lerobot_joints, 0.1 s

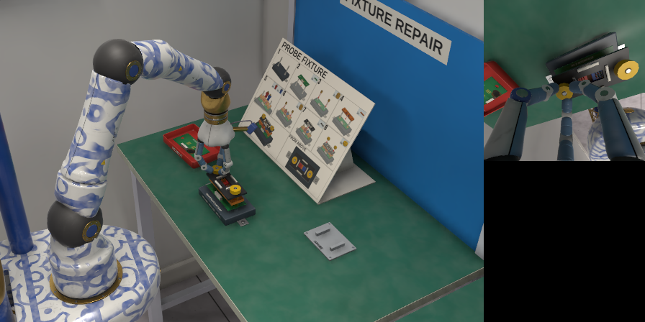R joints -29 22 0 105 1 53 164, 446 211 91, -1 1 -100, -72 -70 0, 20, tips 0 -18 146, 17 7 146, -12 12 145. Torso joints 499. Base. Camera -8 -1093 1131, 30 75 -60, 93 -37 0
{"j1.pos": -28.5, "j2.pos": 22.2, "j3.pos": -0.3, "j4.pos": 104.7, "j5.pos": 0.8, "j6.pos": 53.4, "j7.pos": 163.6, "grip.pos": 14, "thumb_x.pos": 0.0, "thumb_y.pos": -18.2, "thumb_z.pos": 145.8, "index_x.pos": 17.1, "index_y.pos": 7.1, "index_z.pos": 145.7, "middle_x.pos": -11.7, "middle_y.pos": 12.2, "middle_z.pos": 145.3, "t1.pos": 498.7, "forward.pos": 0.0, "left.pos": 0.0, "turn_left.pos": 0.0}

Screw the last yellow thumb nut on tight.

{"j1.pos": -28.4, "j2.pos": 22.4, "j3.pos": -0.4, "j4.pos": 104.5, "j5.pos": 0.7, "j6.pos": 53.4, "j7.pos": 163.5, "grip.pos": 5, "thumb_x.pos": 0.0, "thumb_y.pos": -19.3, "thumb_z.pos": 145.8, "index_x.pos": 18.2, "index_y.pos": 7.1, "index_z.pos": 145.7, "middle_x.pos": -11.6, "middle_y.pos": 13.3, "middle_z.pos": 145.3, "t1.pos": 498.7, "forward.pos": 0.1, "left.pos": 0.0, "turn_left.pos": 0.0}
